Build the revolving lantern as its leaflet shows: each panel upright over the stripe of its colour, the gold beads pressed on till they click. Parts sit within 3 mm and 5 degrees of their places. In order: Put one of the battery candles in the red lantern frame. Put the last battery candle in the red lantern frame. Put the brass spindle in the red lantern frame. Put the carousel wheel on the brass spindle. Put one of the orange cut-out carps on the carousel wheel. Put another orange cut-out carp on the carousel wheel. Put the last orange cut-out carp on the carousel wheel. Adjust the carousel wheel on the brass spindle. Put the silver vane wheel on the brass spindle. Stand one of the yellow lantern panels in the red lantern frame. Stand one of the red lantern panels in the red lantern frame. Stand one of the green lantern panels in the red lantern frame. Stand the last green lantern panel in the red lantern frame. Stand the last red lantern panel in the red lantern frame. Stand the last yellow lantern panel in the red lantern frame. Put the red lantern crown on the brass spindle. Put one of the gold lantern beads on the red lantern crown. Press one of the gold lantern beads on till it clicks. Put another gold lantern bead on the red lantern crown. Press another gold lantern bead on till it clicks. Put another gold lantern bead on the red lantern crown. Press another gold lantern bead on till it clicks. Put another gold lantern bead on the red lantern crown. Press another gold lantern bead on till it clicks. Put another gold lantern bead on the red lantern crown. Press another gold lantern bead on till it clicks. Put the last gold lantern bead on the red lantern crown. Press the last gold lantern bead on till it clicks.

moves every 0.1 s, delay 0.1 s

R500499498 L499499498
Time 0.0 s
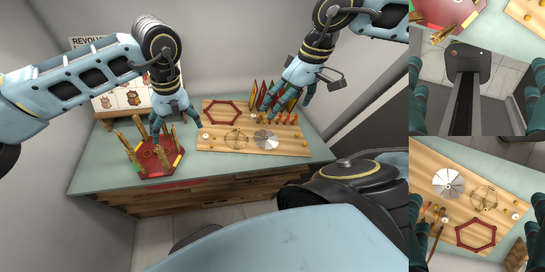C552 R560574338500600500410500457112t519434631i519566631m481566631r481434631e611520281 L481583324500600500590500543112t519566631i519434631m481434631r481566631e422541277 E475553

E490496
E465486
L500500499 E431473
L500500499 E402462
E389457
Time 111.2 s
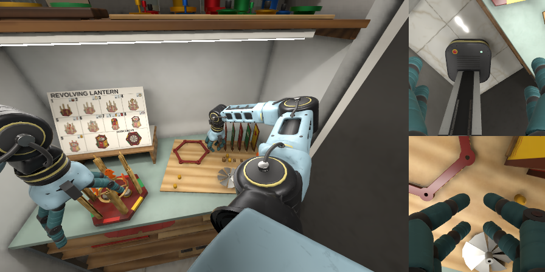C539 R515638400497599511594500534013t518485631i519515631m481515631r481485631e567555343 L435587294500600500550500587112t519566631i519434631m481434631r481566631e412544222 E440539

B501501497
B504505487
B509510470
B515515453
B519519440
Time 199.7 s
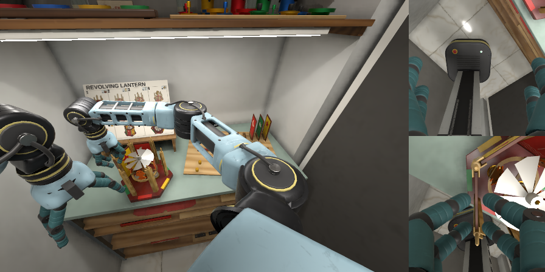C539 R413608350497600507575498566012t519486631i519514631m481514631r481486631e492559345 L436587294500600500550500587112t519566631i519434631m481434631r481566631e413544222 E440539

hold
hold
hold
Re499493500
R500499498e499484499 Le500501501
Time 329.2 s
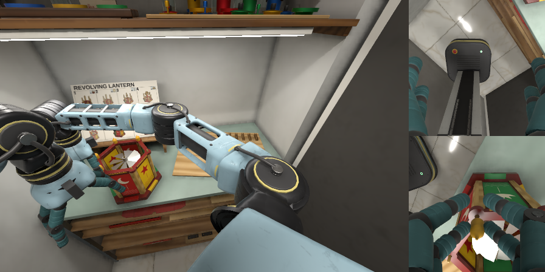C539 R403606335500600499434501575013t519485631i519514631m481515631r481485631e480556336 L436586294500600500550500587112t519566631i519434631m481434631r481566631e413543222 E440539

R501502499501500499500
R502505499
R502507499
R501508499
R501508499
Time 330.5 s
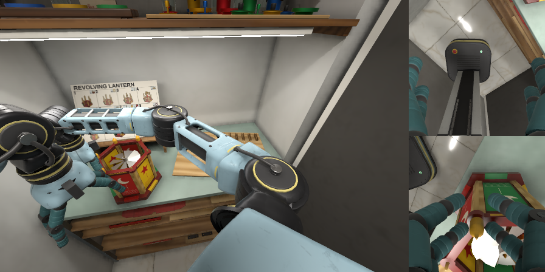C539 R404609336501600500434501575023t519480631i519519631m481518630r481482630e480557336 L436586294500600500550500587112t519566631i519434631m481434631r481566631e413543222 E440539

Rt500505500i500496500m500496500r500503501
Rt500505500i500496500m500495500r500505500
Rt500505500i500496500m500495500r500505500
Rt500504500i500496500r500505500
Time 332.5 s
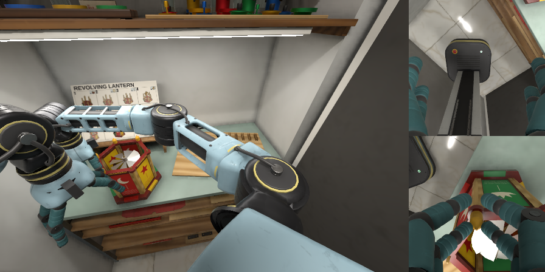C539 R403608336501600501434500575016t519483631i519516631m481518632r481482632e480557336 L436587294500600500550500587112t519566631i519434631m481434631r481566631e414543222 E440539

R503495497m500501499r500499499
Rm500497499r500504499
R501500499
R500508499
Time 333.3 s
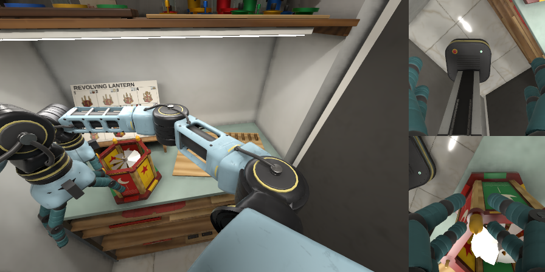C539 R404610336500600501434500575022t519481631i519519631m481520631r481480631e481558336 L436586294500600500550500587112t519566631i519434631m481434631r481566631e414543222 E440539

hold
hold
Rt500505500i500496500m500495500r500505500
hold
Rt500503499i500496499m500495498r500505498
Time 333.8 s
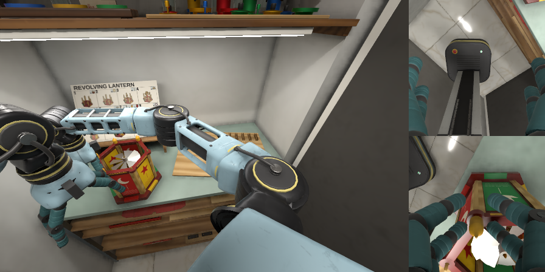C539 R404611336500600501434500575019t519483631i519518631m481518631r481482631e481558336 L436586294500600500550500587112t519566631i519434631m481434631r481566631e413543222 E440539

Rt500509497i500485495m500484494r500516494
R501498498t500514493i500477489m500476488r500524488
R501496498t500512495i500481491m500479490r500522490
R500495498t500494503i500509504m500501501r500500501
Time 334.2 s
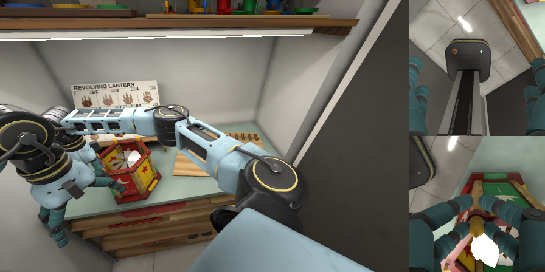C539 R404611336500600501434500575000t519492627i519504626m481513630r481485630e481558336 L436586294500600500550500587112t519566631i519434631m481434631r481566631e413543222 E440539

Rm500502501
hold
Rt500497501
Rr500503499
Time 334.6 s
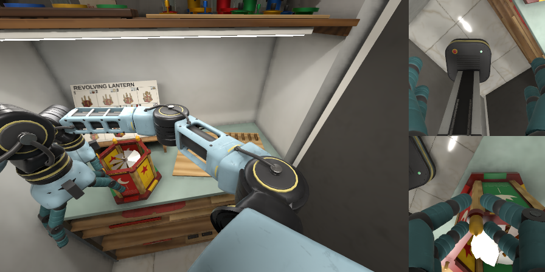C539 R404610336500600501434500575011t519486631i519513631m481516631r481483632e480558336 L436586294500600500550500587112t519566631i519434631m481434631r481566631e413543222 E440539

hold
Rm500499500r500503499
Rt500495500i500506500m500504500r500497499
Rr500496499
Rm500504500r500496499
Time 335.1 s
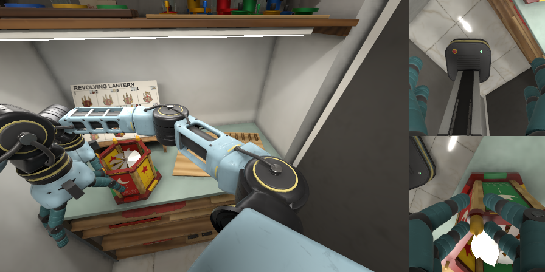C539 R404610336500600501434500575017t519483631i519517631m481517631r481483631e480558336 L436586294500600500550500587112t519566631i519434631m481434631r481566631e413543222 E440539

Rt500498500
R503494499r500499500
R505484499500501500500
R515473502500505500500
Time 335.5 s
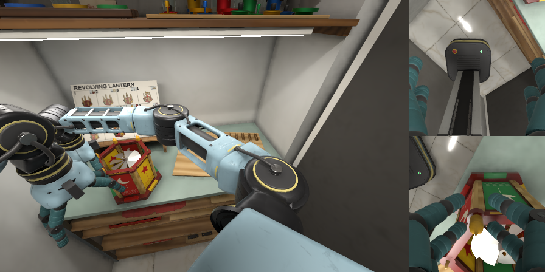C539 R404609336500600501434500575024t519480631i519520631m481520631r481480631e481557337 L436586294500600500550500587112t519566631i519434631m481434631r481566631e413543222 E440539

R530466506500510500500
R548472512500516500500t500497500i500503500m500503500r500498500
R564488516500521500500
R575504520500525500500t500498500i500502500m500502500
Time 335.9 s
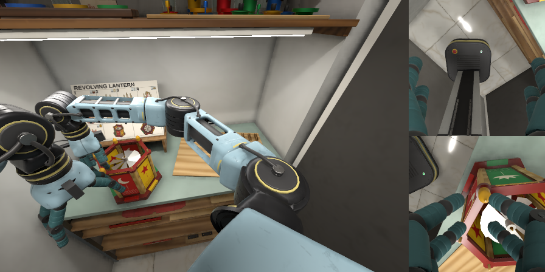C539 R416600339500600501445499583028t519478631i519522631m481522631r481478631e492555345 L436586294500600500550500587112t519566631i519434631m481434631r481566631e414543222 E440539

R581514521500527500500
R583518521499528499500
R583519520499528499500
R582521519499528499500
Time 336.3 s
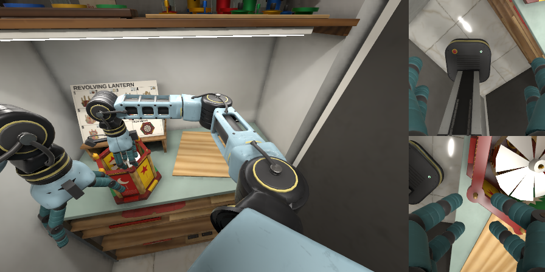C539 R440605346499600501471499596029t519477631i519522631m481522631r481478631e516558354 L436586294500600500550500587112t519566631i519434631m481434631r481566631e413543222 E440539

R582522519499528499500
R582522520499528498500
R582522520499527498500
R582522520499527499500
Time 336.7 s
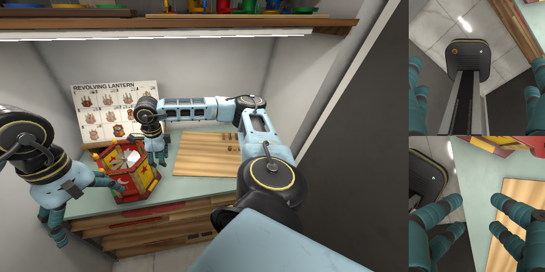C539 R468613354499600501504499600029t519477631i519522631m481522631r481478631e541558354 L436586294500600500550500587112t519566631i519434631m481434631r481566631e413543222 E440539

R582522520500528499500
R582523520500528499500
R582522520500528499500
R581522520500527499500
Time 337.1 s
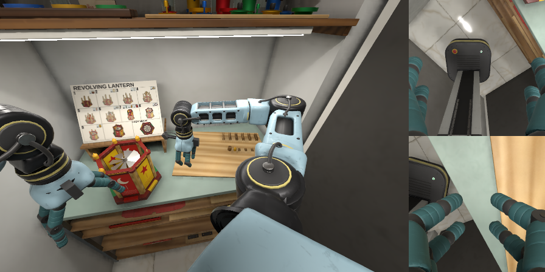C539 R489619360499600501530500596029t519477631i519522631m481522631r481478631e564555344 L436586294500600500550500587112t519566631i519434631m481434631r481566631e413543222 E440539

R581522520500527499500
R581521520500527499500e543487458
R581521520500527500500e538490458
R581521520500527500500
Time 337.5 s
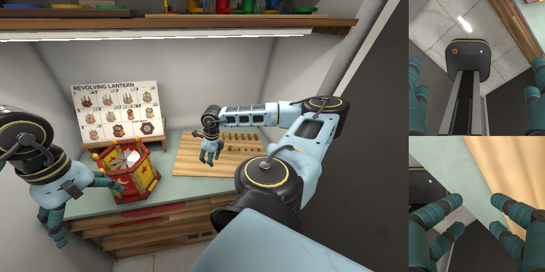C539 R514627367500600500556500583029t519477631i519522631m481522631r481478631e579551331 L436587294500600500550500587112t519566631i519434631m481434631r481566631e412543222 E440539

R581522520500527500500
R581522520501528499500
R581522520501528499500e514497476
R581522520501527499500e512501479
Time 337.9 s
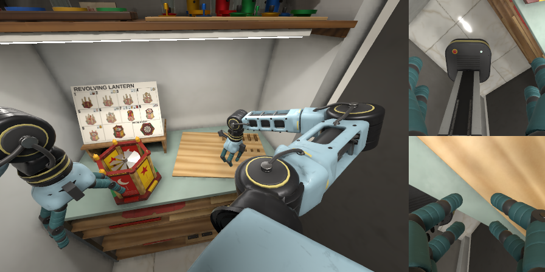C539 R539635374499600500578500563029t519477631i519522631m481522631r481478631e586549321 L436588294500600500550500587112t519566631i519434631m481434631r481566631e412544222 E440539

R581522520501527499500e509505484
R581522520501527500500e506508490
R581521521501527500500e503511496
R578521520501526500500e500514503
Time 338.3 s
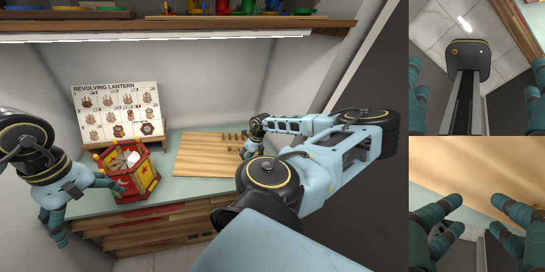C539 R564642381499600500593501538029t519477631i519522631m481522631r481478631e588551317 L436587294500600500550500587112t519566631i519434631m481434631r481566631e412544222 E440539

R572520519501524499500e498516506
R560519515501520499500
R545517511501515499500
R529513507501510499500
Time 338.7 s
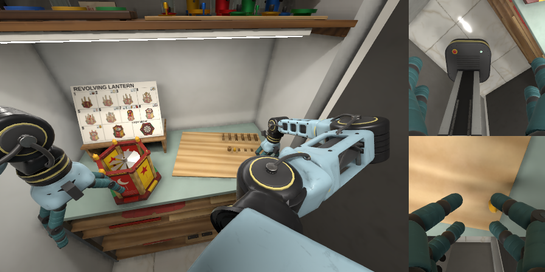C539 R584648386499600500599501515029t519477631i519522631m481522631r481478631e587556319 L435587294500600500550500587112t519566631i519434631m481434631r481566631e412544222 E440539

R515508504
hold
hold
hold
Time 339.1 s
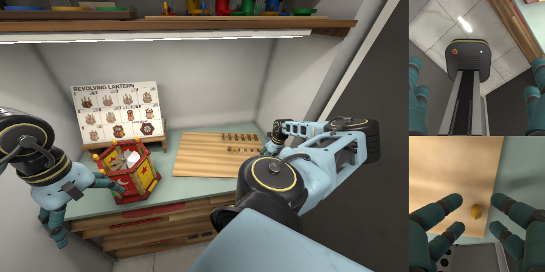C539 R588651388500600501599500510029t519477631i519522631m481522631r481478631e587558320 L435587294500600500550500587112t519566631i519434631m481434631r481566631e412544222 E440539

hold
hold
hold
R499499499
hold
R499499498
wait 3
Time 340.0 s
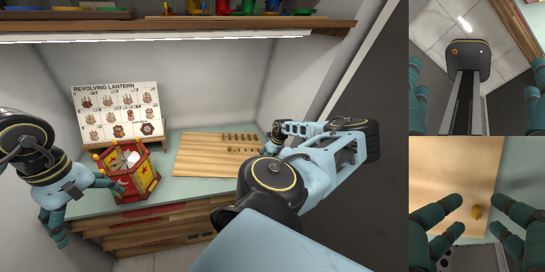C539 R588651388500600501599500510029t519477631i519522631m481522631r481478631e587557320 L435587294500600500550500587112t519566631i519434631m481434631r481566631e412544222 E440539

R500508499499501500500
R500516499
R500523499
R501524499
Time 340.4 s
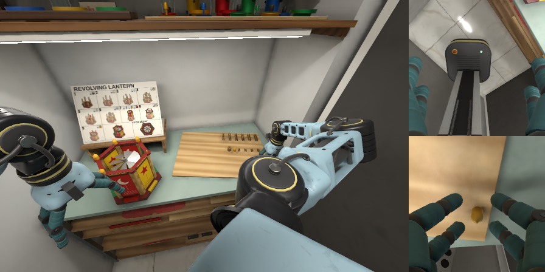C539 R588655388500600500600500510029t519477631i519522631m481522631r481478631e586559322 L435587294500600500550500587112t519566631i519434631m481434631r481566631e412544222 E440539

R500518499
hold
R500503498
Rt500505500i500495500m500494500r500504500
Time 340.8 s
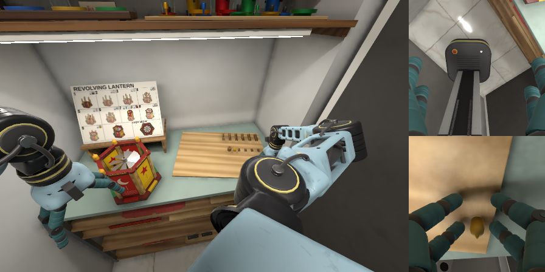C539 R587659388500600500600500510029t519477631i519522631m481522631r481478631e584561324 L435587294500600500550500587112t519566631i519434631m481434631r481566631e412544222 E440539

hold
Rt500505500m500494500r500504500
Rt500504500i500495500m500496500r500504500
Rt500501500i500499500m500498499r500501500
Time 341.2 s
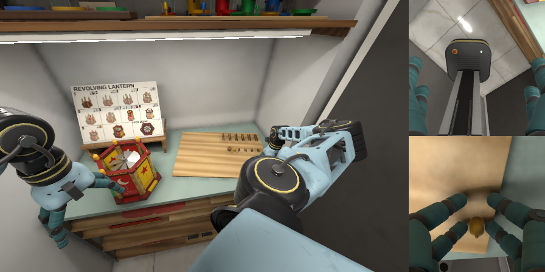C539 R588659388500600500600500510018t519483631i519517631m481516631r481482631e584561324 L435587294500600500550500587112t519566631i519434631m481434631r481566631e412544222 E440539

Rt500506498i500491497m500490496r500509497
R499498499t500501500i500498500m500499500r500503500
R494493498t500505499i500493498m500492498r500507498
R487486498t500507497i500489495m500486494r500514495
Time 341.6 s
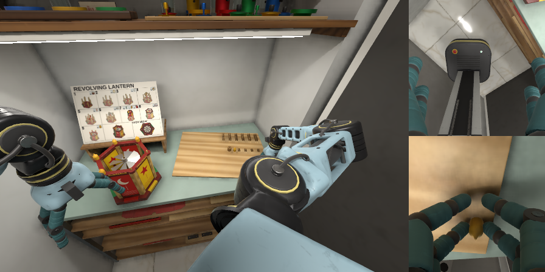C539 R587659388500600500600500510010t519486630i519512630m481514631r481484631e585561324 L435587294500600500550500587112t519566631i519434631m481434631r481566631e412544222 E440539

R471480497t500499500i500502501m500501500r500501500
R456476496e503487498
R443474495r500501501
R436473495t500498501
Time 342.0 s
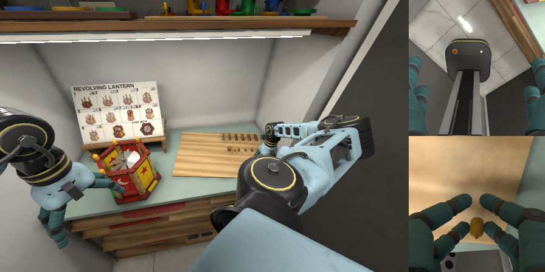C539 R576653387500600500600500510011t519486630i519513630m481516631r481484631e585556322 L435587294500600500550500587112t519566631i519434631m481434631r481566631e412544222 E440539

R432473496t500499501r500502500
R431473495e493491510
R430473495m500499500e492497512
R430472495m500498500
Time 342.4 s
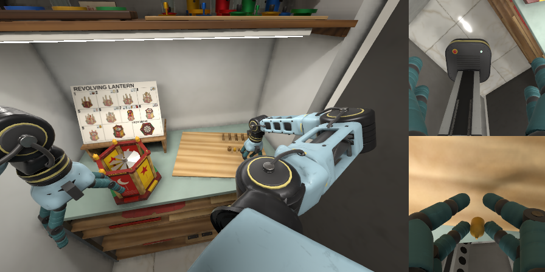C539 R555644386501600500600499510013t519485631i519514631m481516631r481485632e584552324 L436587294500600500550500587112t519566631i519434631m481434631r481566631e412544222 E440539

R430472495r500502499
R430472495
R430472495m500498500
R430472495r500502500
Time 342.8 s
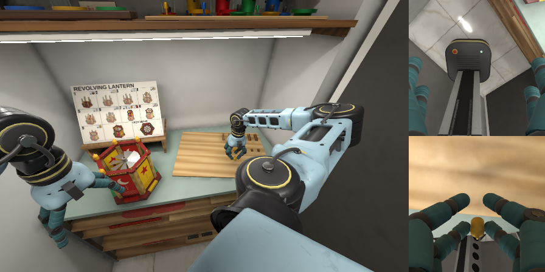C539 R533636385501600500600499510013t519485631i519514631m481516632r481485631e580552330 L436587294500600500550500587112t519566631i519434631m481434631r481566631e412544222 E440539

R431472494m500497500
R431472494500499501500m500497499e471510529
R431472494
R430472495r500503499
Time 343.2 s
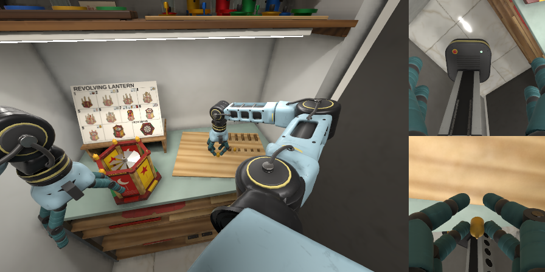C539 R512627383500600500599500510013t519485631i519514631m481515632r481485632e572554339 L436587294500600500550500587112t519566631i519434631m481434631r481566631e412544222 E440539

R430472495m500497499
R430472495
R430472495
R431472495500500500500r500503498
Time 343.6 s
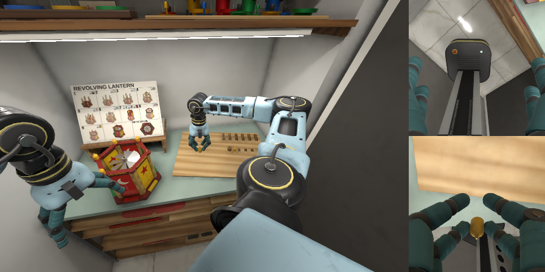C539 R490619382500600500599500510013t519485631i519514631m481515632r481485632e558557348 L436587294500600500550500587112t519566631i519434631m481434631r481566631e413544222 E440539

R434474494
R439475494m500497498
R451480495r500503499
R463484496
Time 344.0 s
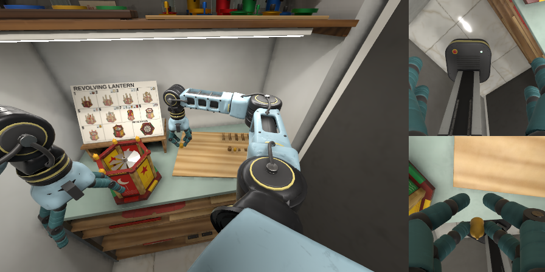C539 R471611381501600499599499510013t519485631i519514631m481515631r481485631e542558354 L436587294500600500550500587112t519566631i519434631m481434631r481566631e413543222 E440539

R478490497
hold
hold
Rm500497499r500504499
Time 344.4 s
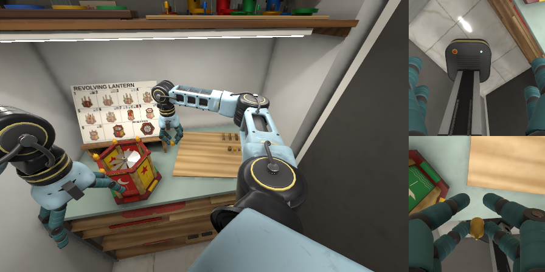C539 R465609381500600500599500510013t519485631i519514631m481515631r481485631e537558354 L436587294500600500550500587112t519566631i519434631m481434631r481566631e413543222 E440539

hold
Rm500496500
hold
B499499501
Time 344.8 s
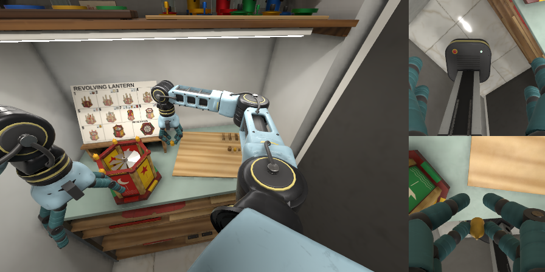C539 R465609381500600500599500510013t519485631i519514631m481515631r481485631e537558354 L436587294500600500550500587112t519566631i519434631m481434631r481566631e413543222 E440539

B498498503
B497497506
B496497509
B495496512
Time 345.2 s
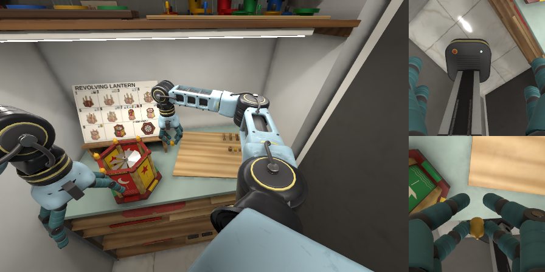C539 R465609381500600500599500510013t519485631i519514631m481515632r481485631e537558354 L436587294500600500550500587112t519566631i519434631m481434631r481566631e413543222 E440539

Rm500496498r500504500 B495495514
B494493515
B493493516
Rr500504499 B492493517
